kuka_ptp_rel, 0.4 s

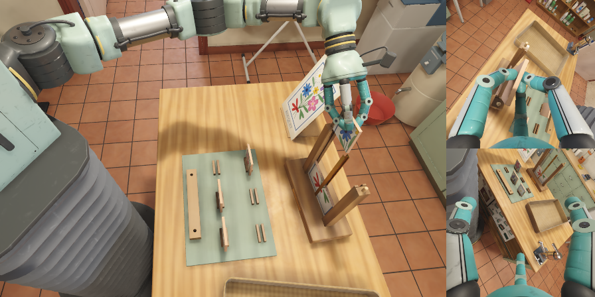R joints 18 65 19 134 -89 96 -140, 329 -236 373, 24 80 -55, 96 -27 3, 142, tips 0 -82 147, 71 41 147, -71 41 147. L joints 84 61 -66 57 -88 86 -113, 636 449 334, 52 -56 -64, -3 -77 64, 2, tips 0 6 146, 13 -7 147, -6 -3 146. Torso joints 445. Base. Camera 565 -2 802, -25 48 -84, 88 48 1

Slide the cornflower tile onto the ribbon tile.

R: PTP_REL {A1 0.00, A2 0.00, A3 0.03, A4 0.05, A5 0.01, A6 -0.01, A7 0.05}
L: PTP_REL {A1 -1.21, A2 0.13, A3 0.31, A4 -0.08, A5 0.69, A6 -0.78, A7 -0.60}
L: GRIP(4.2)
